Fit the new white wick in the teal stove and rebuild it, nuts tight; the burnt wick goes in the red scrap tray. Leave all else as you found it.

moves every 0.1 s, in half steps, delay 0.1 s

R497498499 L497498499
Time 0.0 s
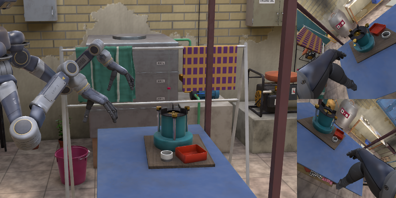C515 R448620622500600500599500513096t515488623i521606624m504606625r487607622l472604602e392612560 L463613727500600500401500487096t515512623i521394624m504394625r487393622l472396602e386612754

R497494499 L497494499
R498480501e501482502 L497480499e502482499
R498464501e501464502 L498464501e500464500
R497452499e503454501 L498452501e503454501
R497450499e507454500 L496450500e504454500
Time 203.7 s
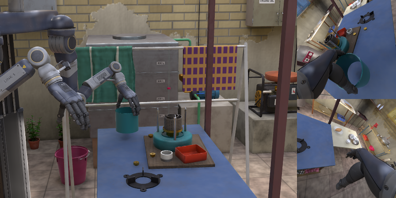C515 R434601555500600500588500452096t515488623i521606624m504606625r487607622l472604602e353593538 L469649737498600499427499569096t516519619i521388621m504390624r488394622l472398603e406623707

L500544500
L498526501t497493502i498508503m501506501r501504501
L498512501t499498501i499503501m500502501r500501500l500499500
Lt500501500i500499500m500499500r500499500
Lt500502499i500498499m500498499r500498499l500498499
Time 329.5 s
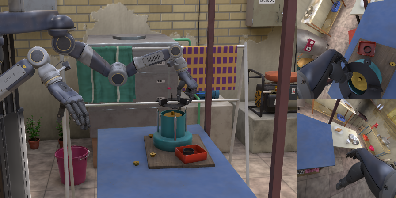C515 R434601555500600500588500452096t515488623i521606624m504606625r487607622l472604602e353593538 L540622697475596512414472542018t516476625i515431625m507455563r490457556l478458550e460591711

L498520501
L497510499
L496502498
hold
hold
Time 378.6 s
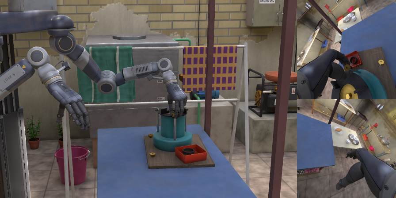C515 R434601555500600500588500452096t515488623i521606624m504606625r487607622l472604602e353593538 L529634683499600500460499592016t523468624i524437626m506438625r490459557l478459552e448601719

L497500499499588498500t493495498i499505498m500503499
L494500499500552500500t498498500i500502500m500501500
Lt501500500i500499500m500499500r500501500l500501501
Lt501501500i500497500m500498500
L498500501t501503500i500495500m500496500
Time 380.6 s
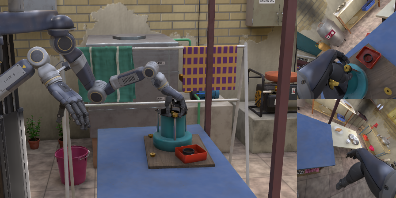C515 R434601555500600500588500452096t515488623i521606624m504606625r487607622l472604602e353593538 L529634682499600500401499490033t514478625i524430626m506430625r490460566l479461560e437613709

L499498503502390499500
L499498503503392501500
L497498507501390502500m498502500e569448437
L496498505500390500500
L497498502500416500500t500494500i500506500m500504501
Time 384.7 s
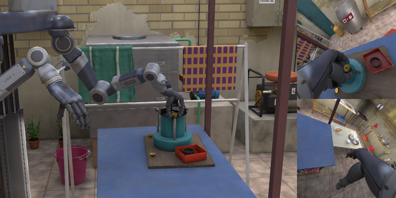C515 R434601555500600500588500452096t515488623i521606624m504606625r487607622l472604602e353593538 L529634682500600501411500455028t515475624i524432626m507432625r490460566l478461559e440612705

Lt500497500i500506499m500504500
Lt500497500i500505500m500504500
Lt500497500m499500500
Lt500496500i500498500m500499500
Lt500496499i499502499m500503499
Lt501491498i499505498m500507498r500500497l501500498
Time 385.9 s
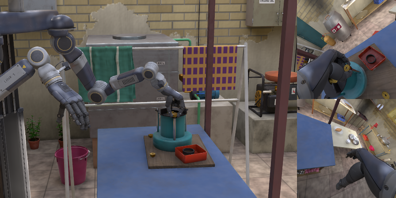C515 R434601555500600500588500452096t515488623i521606624m504606625r487607622l472604602e353593538 L528634682500600500401500487016t519469624i523439625m506437624r490460561l479461555e436614709

Lt495483494i498511496m500508497l500500498
Lr500499497l500499498
Lt494483494l500499498
L497498499500508500500
L496498500500544500500
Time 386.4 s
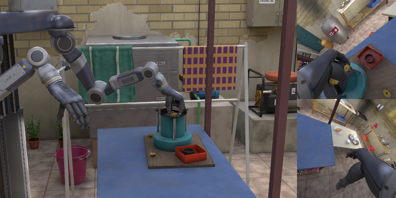C515 R434601555500600500588500452096t515488623i521606624m504606625r487607622l472604602e353593538 L528634682500600500400500491015t519469624i523439625m505438625r490459557l479460552e436614710

L496498500500574500500t494483494m501507497r500499499l500499499
L497498502499554498500
L499498503499522498500t490485494i499509497m501508497r499499499
L498498501
Lt487485494r499499500
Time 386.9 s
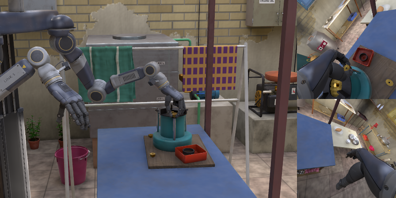C515 R434601555500600500588500452096t515488623i521606624m504606625r487607622l472604602e353593538 L528634682500600500404500529013t522468624i523440625m505438625r490458556l478459551e435613713

L498498501500498500500
L498498501500486500500
L498498501500474500500t491488496i499506498m501505498
L498496501500480500500t497496499i500502499m500502499
Lt502500500i500499500m500499500
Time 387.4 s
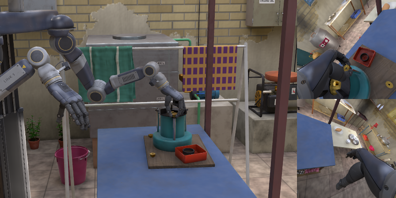C515 R434601555500600500588500452096t515488623i521606624m504606625r487607622l472604602e353593538 L528634682500600500402500518014t520468624i524441625m505438625r489457556l478459551e435613712

Lt502502500i500498500m500499500
Lt501503500i500497500m500497500
Lt500504500i500496500m500496500
Lt496509500i500488500m500491500r500502503l500500503
Lt495507500r501503504l500501503
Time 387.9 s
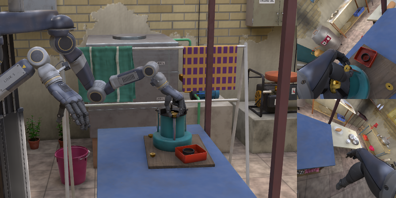C515 R434601555500600500588500452096t515488623i521606624m504606625r487607622l472604602e353593538 L528634682500600500401500515021t522472624i524437625m505434625r489457556l478459551e435613712

Lt495505500m501495500r500502506l501502506
Lt497502500r500500504l501501504
Lt498501500r500501503l500500503
L496486500r500500502l500500502e508494509
L496472500r500500502
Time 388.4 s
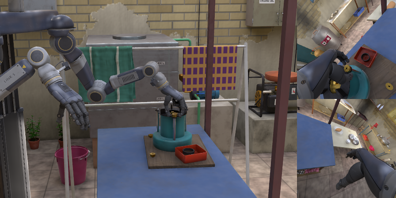C515 R434601555500600500588500452096t515488623i521606624m504606625r487607622l472604602e353593538 L528634682500600500401500515037t516479624i524426625m506427625r490460563l478460557e435613712

L498468501r500500502
L498472501r500500502l501500501
L498484501
hold
hold
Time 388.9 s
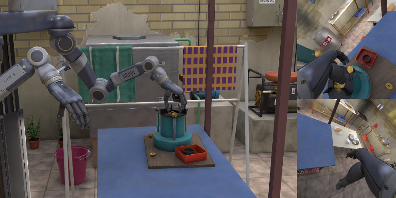C515 R434601555500600500588500452096t515488623i521606624m504606625r487607622l472604602e353593538 L528627682500600500401500516038t516479624i524426625m506427625r490460566l479460559e438611714

hold
Le502502492
Le498508475
L497498499e498512463
Le499512461
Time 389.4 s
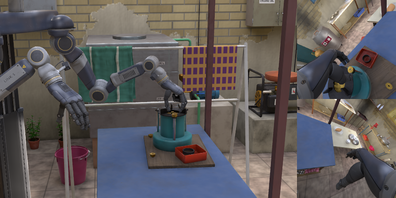C515 R434601555500600500588500452096t515488623i521606624m504606625r487607622l472604602e353593538 L528627682500600500401500516038t516479624i524426625m506427625r490460566l479460559e438612711

Le499510461
Le498508463
Le499506468
hold
hold
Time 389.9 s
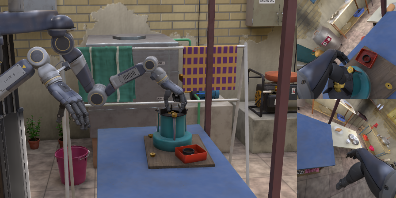C515 R434601555500600500588500452096t515488623i521606624m504606625r487607622l472604602e353593538 L528627682500600500401500516038t516479624i524426625m506427625r490460566l479460559e437615701

hold
L496480505
L491464513500496500500
L481470531500488500500
L472488549500482500500
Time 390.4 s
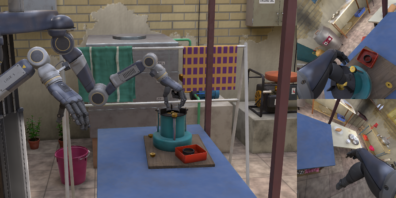C515 R434601555500600500588500452096t515488623i521606624m504606625r487607622l472604602e353593538 L527623684500600500401500513038t516479624i524426625m506427625r490460566l479460559e438614701

L460504568500476500500
L453514579498470501500
L452518585498468501500
L450518586500468500500
L450518586500468500500
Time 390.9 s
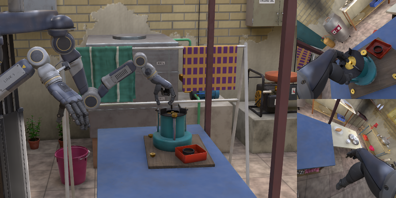C515 R434601555500600500588500452096t515488623i521606624m504606625r487607622l472604602e353593538 L516625704500600499401500487038t516479624i524426625m506427625r490460566l479460559e428619702

L451522583501468502500
L453534579501470502500
L458548572502472499500
L467566556502478499500
L475582539500486500500
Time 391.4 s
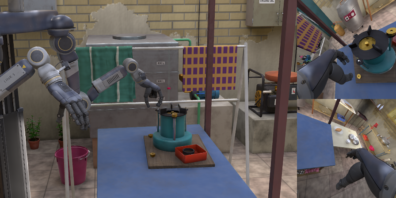C515 R434601555500600500588500452096t515488623i521606624m504606625r487607622l472604602e353593538 L503635725501600500409500459038t516479624i524426625m506427625r490460566l479460559e416623700

L487592520500492500500
L495596508
L498594501
L498588501
L498568501
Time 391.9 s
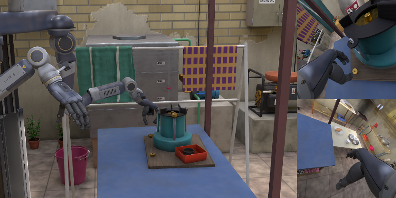C515 R434601555500600500588500452096t515488623i521606624m504606625r487607622l472604602e353593538 L501661729500600500411500455038t516479624i524426625m506427625r490460566l479460559e405625695

L497544499
L497520499
hold
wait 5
L501500502
hold
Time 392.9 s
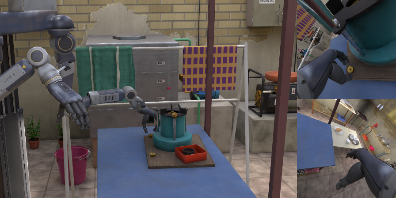C515 R434601555500600500588500452096t515488623i521606624m504606625r487607622l472604602e353593538 L501669729500600500411500455038t516479624i524426625m506427625r490460566l479460559e403625694

hold
L498498501
hold
L498500501
L496512500
L494526502t499498500i500503500m500502500
L497530502t500497500i499500501
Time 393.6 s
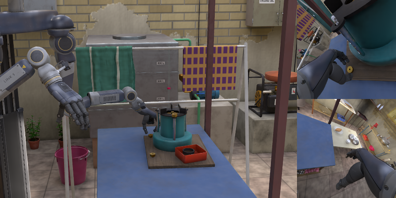C515 R434601555500600500588500452096t515488623i521606624m504606625r487607622l472604602e353593538 L501671729500600500411500455037t516479624i524426625m506427625r490460566l479460559e403625694

L498524501t500498500i500501500
L498512501t500498500i500501500m500501500
L498504501t500493499i500504499m500504499r500499498l500500499
Lt500499500i499500500m500501500r500499500l500501500
Lt500496500i499502500m500503500r500500499l500500499
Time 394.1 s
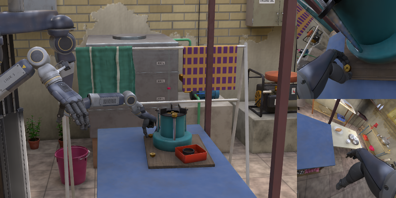C515 R434601555500600500588500452096t515488623i521606624m504606625r487607622l472604602e353593538 L501676729500600500411500455028t515474623i524430625m506431625r490460565l479460559e403625693

Lt500499501i500503501m500504501r500500501l500500501
Lt500498501l500500501
Lt500497500i501504500m500505500
Lt500496500i500506500m500506500
Lt499496500m500500499
Lt499501500i500505500m500499500
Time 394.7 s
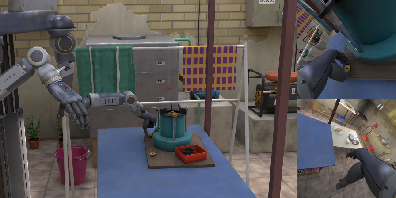C515 R434601555500600500588500452096t515488623i521606624m504606625r487607622l472604602e353593538 L501676729500600500411500455021t516472624i524435625m506436626r490460566l478461560e403625693

Li500506500
Li500506500
Lt500496499i500501499m500502499
Lt501490498i499500499m500503499r500500498l501500498
Lr500500497
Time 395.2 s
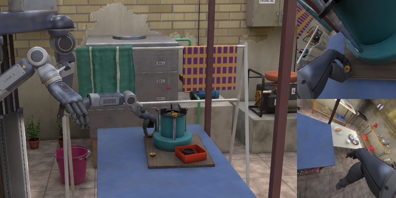C515 R434601555500600500588500452096t515488623i521606624m504606625r487607622l472604602e353593538 L501676729500600500411500455020t514473625i524441626m506435626r490460566l478461560e403625693

Li499502499m500503499l501500497
Li500504498m500504498r500500497
Lt501492498i500505498m500505498r500500497l500500498
Lt501491498l500500498
Lr500500497l500499498
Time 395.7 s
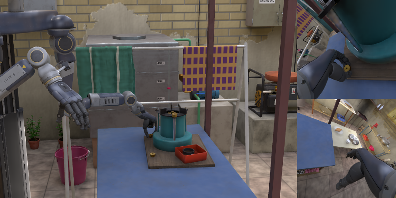C515 R434601555500600500588500452096t515488623i521606624m504606625r487607622l472604602e353593538 L501676729500600500411500455017t515470624i524439625m507436625r490460562l479461556e403625693

L498496501l501499498
L498486501
L498478501r500499498l500499498
L498474501
L497476499
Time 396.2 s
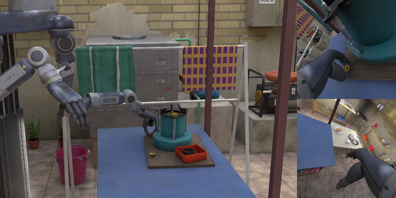C515 R434601555500600500588500452096t515488623i521606624m504606625r487607622l472604602e353593538 L501673729500600500411500455017t515470624i524439625m507436625r490460559l479460553e403625693

L498484501r500499498l500499498
hold
hold
Lr499498499
L500494500
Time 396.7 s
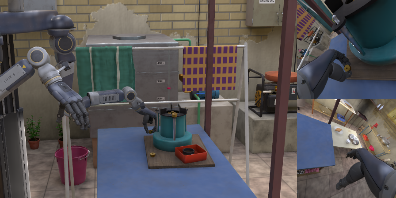C515 R434601555500600500588500452096t515488623i521606624m504606625r487607622l472604602e353593538 L501670729500600500411500455017t515470624i524439625m507436625r490458556l478458551e403625693

L500474500
L498448501
L499422498
L501402494
L506396487499504503500
